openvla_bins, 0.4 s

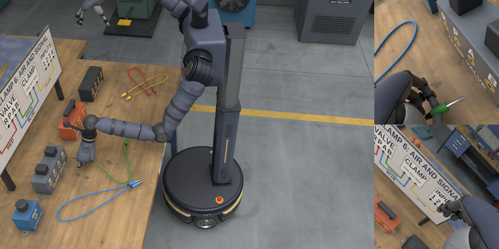R -404 -435 1595, 0 70 72, -100 6 -5, 96, tips 15 -12 123, 21 106 124, 4 106 125, -13 107 122, -28 104 102. L -481 167 1700, -21 45 87, 13 -87 48, 2, tips 18 -34 106, 19 -57 108, 6 -46 62, -10 -44 55, -22 -42 51. Base. Camera 1366, 0 -70 -72

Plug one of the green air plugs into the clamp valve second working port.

128 128 128 128 128 128 255 128 128 128 128 128 128 128 128 128 128 128 128 128 128 128 106 125 131 126 130 119 0 128 128 128 128 128 128 128 128 128 128 128 128 128 128 128 128 128 128
